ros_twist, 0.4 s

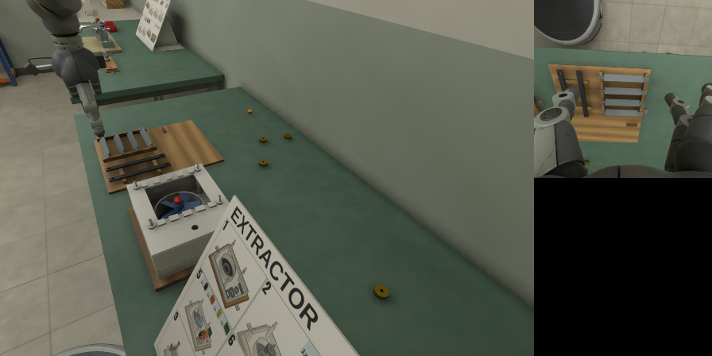R 395 460 121, 0 1 -100, 7 100 1, 150, tips 0 -88 176, 30 124 157, 0 86 178, -30 125 156. Base. Camera 344 -406 511, 48 62 -63, 81 -58 5

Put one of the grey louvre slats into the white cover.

twist: {linear: {x: -0.002, y: 0.013, z: -0.123}, angular: {x: 0.00, y: 0.00, z: 0.00}}
gripper: {position: 0.150}
thumb: {thumb_x: 0.000, thumb_y: 0.000, thumb_z: 0.000}
index: {index_x: 0.000, index_y: 0.000, index_z: 0.000}
middle: {middle_x: 0.000, middle_y: 0.000, middle_z: 0.000}
ring: {ring_x: 0.000, ring_y: 0.000, ring_z: 0.000}
cmd_vel: {linear: {x: 0.000, y: 0.000}, angular: {z: 0.000}}
